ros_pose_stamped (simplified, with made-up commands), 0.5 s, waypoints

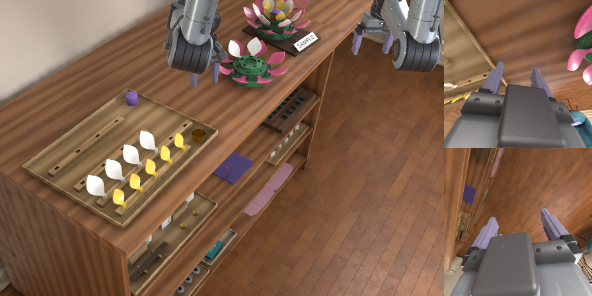R 273 -296 175, 0 0 -100, 0 -100 0, 94. L 240 246 100, -4 -2 -100, 28 -96 0, 61. Base. Camera -1084 437 1071, 71 -14 -69, -14 -99 6
right_pose: {position: {x: 0.2729, y: -0.2961, z: 0.1753}, orientation: {x: -1.000, y: 0.000, z: 0.000, w: 0.001}}
right_gripper: {position: 0.0940}
left_pose: {position: {x: 0.2398, y: 0.2460, z: 0.1000}, orientation: {x: 0.989, y: 0.143, z: -0.021, w: 0.005}}
left_gripper: {position: 0.0613}
base: {forward: 0.0000, left: 0.0000, turn_left: 0.000}

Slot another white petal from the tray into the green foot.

right_pose: {position: {x: 0.2733, y: -0.2964, z: 0.1758}, orientation: {x: -1.000, y: 0.000, z: 0.000, w: 0.000}}
left_pose: {position: {x: 0.0910, y: 0.3800, z: 0.0967}, orientation: {x: 0.938, y: 0.343, z: -0.039, w: 0.013}}
base: {forward: -0.0001, left: -0.0001, turn_left: 0.000}
